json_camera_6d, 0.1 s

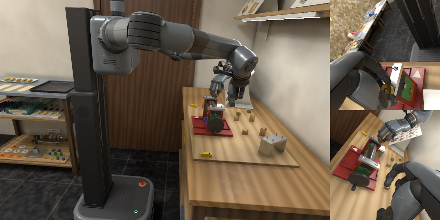R 276 -25 894, -4 93 37, 31 -34 88, 28, tips 18 16 108, 27 77 109, 6 44 75, -13 40 66. L 289 -90 1220, -4 93 36, 76 -21 61, 22, tips 20 -27 124, 25 -65 124, 6 -66 125, -14 -43 57. Base. Camera 1283, 4 -93 -37
{"right": {"position": [0.276, -0.025, 0.894], "rotation": [-0.949, -0.149, 0.279, 0.315, -0.345, 0.884], "gripper": 0.028, "thumb": [0.018, 0.016, 0.108], "index": [0.027, 0.077, 0.109], "middle": [0.006, 0.044, 0.075], "ring": [-0.013, 0.040, 0.066]}, "left": {"position": [0.289, -0.090, 1.220], "rotation": [-0.645, -0.304, 0.701, 0.763, -0.205, 0.613], "gripper": 0.022, "thumb": [0.020, -0.027, 0.124], "index": [0.025, -0.065, 0.124], "middle": [0.006, -0.066, 0.125], "ring": [-0.014, -0.043, 0.057]}, "base": [0.000, 0.000, 0.000]}

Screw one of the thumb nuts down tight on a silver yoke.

{"right": {"position": [0.276, -0.025, 0.894], "rotation": [-0.949, -0.149, 0.280, 0.315, -0.345, 0.884], "gripper": 0.028, "thumb": [0.017, 0.017, 0.108], "index": [0.026, 0.076, 0.109], "middle": [0.006, 0.044, 0.075], "ring": [-0.013, 0.040, 0.067]}, "left": {"position": [0.290, -0.105, 1.214], "rotation": [-0.646, -0.302, 0.701, 0.762, -0.207, 0.613], "gripper": 0.030, "thumb": [0.018, -0.022, 0.123], "index": [0.026, -0.071, 0.124], "middle": [0.006, -0.072, 0.125], "ring": [-0.013, -0.042, 0.057]}, "base": [0.000, 0.000, 0.000]}
